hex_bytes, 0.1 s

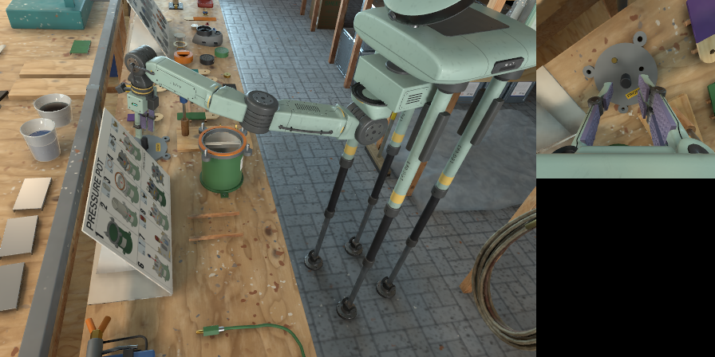R -326 793 1056, -10 99 3, 32 0 95, 40. Base. Camera 879, 7 67 73, 100 -10 0

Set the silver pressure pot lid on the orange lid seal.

800800800800800800AA1800800800
